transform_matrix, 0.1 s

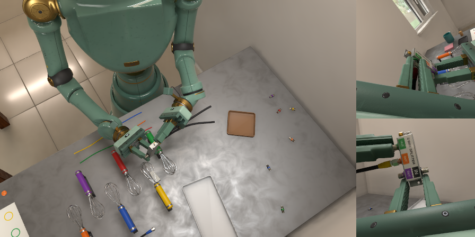R 529 13 231, 72 62 31, 60 -78 17, 25. L 504 52 295, 73 -69 5, -40 -48 -78, 11. Base. Camera 896 43 1337, -40 7 -92, 19 98 0
right matrix: -0.349 0.601 0.719 0.529 -0.060 -0.780 0.623 0.013 0.935 0.175 0.308 0.231; gripper: 0.025
left matrix: -0.561 -0.397 0.727 0.504 -0.551 -0.477 -0.685 0.052 0.618 -0.784 0.049 0.295; gripper: 0.011
base: 0.000 0.000 0.000

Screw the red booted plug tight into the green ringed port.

right matrix: -0.344 0.602 0.720 0.530 -0.056 -0.779 0.625 0.014 0.937 0.174 0.302 0.230; gripper: 0.000
left matrix: -0.604 -0.312 0.733 0.503 -0.601 -0.426 -0.677 0.051 0.523 -0.849 0.070 0.294; gripper: 0.008
